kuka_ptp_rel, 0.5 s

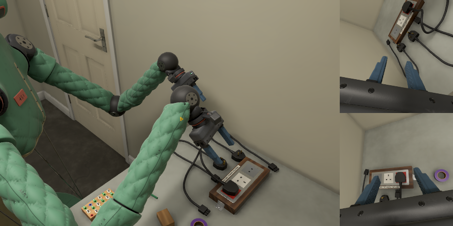R joints 55 46 -36 110 32 -107 -104, 849 -393 1042, 55 -33 -76, -67 -72 -17, 74. L joints 44 8 -28 107 40 -86 -77, 843 -71 1018, 53 -60 -60, -57 28 -78, 40. Torso joints 605. Camera 594 -1009 1656, 11 80 -58, 99 -14 -1

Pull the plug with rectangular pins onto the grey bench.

R: PTP_REL {A1 -0.75, A2 -5.40, A3 -4.66, A4 -9.04, A5 -1.59, A6 -4.22, A7 2.73}
L: PTP_REL {A1 0.00, A2 -8.77, A3 3.82, A4 -10.93, A5 -4.80, A6 -5.33, A7 21.14}
